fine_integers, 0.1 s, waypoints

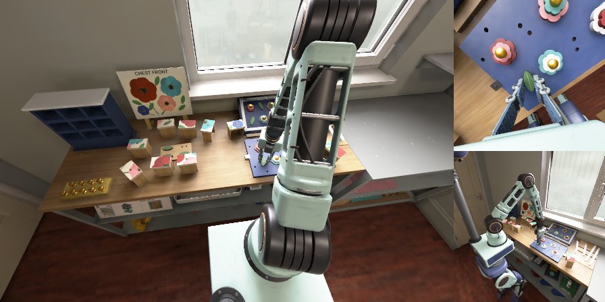R 414 -121 42, 1 0 -100, -43 -90 0, 22. Base. Head -8 54. Camera -10 126 741, 58 -8 -81, -14 -99 0
41371,-12071,4205,30615,-6973,120,2230,0,0,0,-1357,9431

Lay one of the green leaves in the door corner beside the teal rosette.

41165,-12053,2808,30559,-7167,3,1270,15,73,-4,-1306,9420
